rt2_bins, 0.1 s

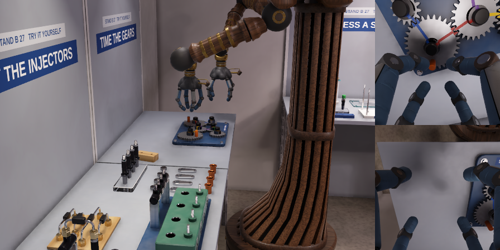R 366 -362 147, 0 0 -100, 70 71 0, 120, tips 0 -70 179, 69 0 179, 0 70 179, -69 0 179. L 522 -168 124, 1 -1 -100, -44 90 -1, 47, tips 0 34 178, 32 0 178, 0 -33 178, -32 0 178. Base. Camera 163 2208 742, 15 -95 -29, -99 -15 0

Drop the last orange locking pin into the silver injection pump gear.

0 128 128 128 128 128 128 98 128 128 128 128 128 128 128 128 128 128 128 128 118 147 130 128 127 129 151 128 132 128 132 128 128 128 123 128 123 128 128 128 128 128
